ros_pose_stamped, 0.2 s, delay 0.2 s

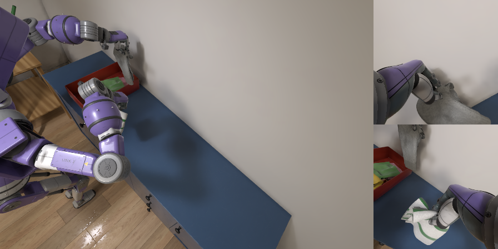R 424 -189 257, -11 0 -99, 99 0 -11, 5, tips 15 27 125, 22 48 125, 7 47 125, -10 43 56. L 668 49 333, 31 0 -95, -95 0 -31, 4, tips 16 -29 124, 26 -47 125, 6 -47 126, -10 -44 55. Base. Camera 175 -698 1000, 49 26 -83, 66 -73 16
right_pose: {position: {x: 0.4244, y: -0.1892, z: 0.2567}, orientation: {x: -0.706, y: -0.706, z: 0.040, w: 0.036}}
right_gripper: {position: 0.0053}
right_thumb: {thumb_x: 0.0148, thumb_y: 0.0271, thumb_z: 0.1249}
right_index: {index_x: 0.0220, index_y: 0.0479, index_z: 0.1249}
right_middle: {middle_x: 0.0073, middle_y: 0.0469, middle_z: 0.1250}
right_ring: {ring_x: -0.0099, ring_y: 0.0430, ring_z: 0.0560}
left_pose: {position: {x: 0.6677, y: 0.0488, z: 0.3326}, orientation: {x: -0.698, y: 0.699, z: -0.110, w: 0.109}}
left_gripper: {position: 0.0037}
left_thumb: {thumb_x: 0.0161, thumb_y: -0.0285, thumb_z: 0.1244}
left_index: {index_x: 0.0261, index_y: -0.0471, index_z: 0.1247}
left_middle: {middle_x: 0.0062, middle_y: -0.0474, middle_z: 0.1256}
left_ring: {ring_x: -0.0099, ring_y: -0.0435, ring_z: 0.0555}
base: {forward: 0.0000, left: 0.0000, turn_left: 0.000}

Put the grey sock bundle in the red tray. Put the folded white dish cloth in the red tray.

right_pose: {position: {x: 0.4242, y: -0.1893, z: 0.2570}, orientation: {x: -0.706, y: -0.706, z: 0.040, w: 0.036}}
right_gripper: {position: 0.0000}
right_thumb: {thumb_x: 0.0175, thumb_y: 0.0545, thumb_z: 0.1158}
right_index: {index_x: 0.0199, index_y: 0.0354, index_z: 0.1193}
right_middle: {middle_x: 0.0053, middle_y: 0.0373, middle_z: 0.1191}
right_ring: {ring_x: -0.0099, ring_y: 0.0423, ring_z: 0.0565}
left_pose: {position: {x: 0.6674, y: 0.0485, z: 0.3329}, orientation: {x: -0.698, y: 0.699, z: -0.110, w: 0.110}}
left_gripper: {position: 0.0002}
left_thumb: {thumb_x: 0.0181, thumb_y: -0.0588, thumb_z: 0.1126}
left_index: {index_x: 0.0186, index_y: -0.0344, index_z: 0.1184}
left_middle: {middle_x: 0.0043, middle_y: -0.0334, middle_z: 0.1166}
left_ring: {ring_x: -0.0099, ring_y: -0.0435, ring_z: 0.0554}
base: {forward: 0.0005, left: 0.0458, turn_left: -0.002}
